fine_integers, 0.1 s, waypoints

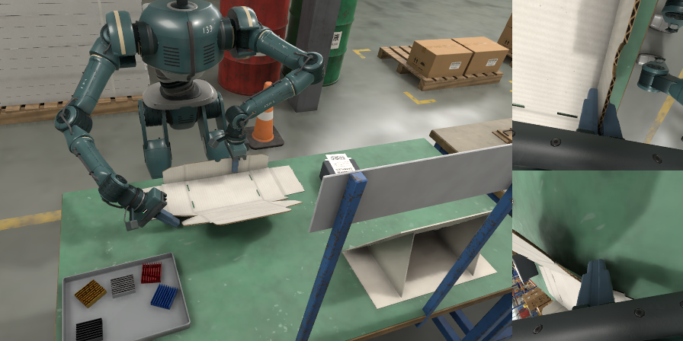R 577 -165 809, 19 71 -68, -4 -69 -73, 0. L 386 86 808, 2 0 -100, -100 4 -2, 3. Base. Camera 1344 -278 1679, -69 32 -65, 36 93 9
57713,-16481,80873,-23234,1413,-1962,0,38631,8608,80824,-21688,22501,-207,274,0,0,0

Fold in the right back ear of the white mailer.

55891,-16143,82513,-23195,1549,-2412,17,38554,8603,80535,-21621,22558,-203,37,4,9,7
